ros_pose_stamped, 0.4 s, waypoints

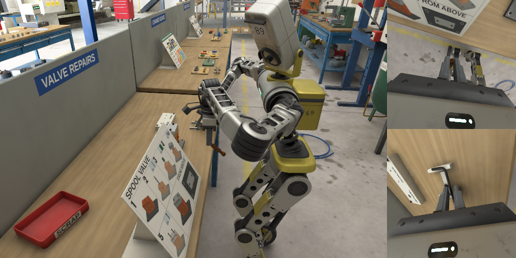R 388 -271 20, 49 -7 -87, -86 11 -49, 12. L 313 217 216, 0 0 -100, 0 -100 0, 11. Base. Camera 287 1079 742, 9 -87 -48, -100 -9 -1
right_pose: {position: {x: 0.3875, y: -0.2708, z: 0.0198}, orientation: {x: -0.637, y: 0.727, z: -0.192, w: 0.168}}
right_gripper: {position: 0.0122}
left_pose: {position: {x: 0.3127, y: 0.2172, z: 0.2163}, orientation: {x: -1.000, y: 0.001, z: -0.002, w: 0.001}}
left_gripper: {position: 0.0107}
base: {forward: 0.0000, left: 0.0000, turn_left: 0.000}

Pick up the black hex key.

right_pose: {position: {x: 0.3880, y: -0.2706, z: 0.0188}, orientation: {x: -0.637, y: 0.726, z: -0.196, w: 0.169}}
right_gripper: {position: 0.0002}
left_pose: {position: {x: 0.3126, y: 0.2172, z: 0.2165}, orientation: {x: -1.000, y: 0.001, z: -0.001, w: 0.001}}
left_gripper: {position: 0.0000}
base: {forward: 0.0001, left: -0.0001, turn_left: 0.000}
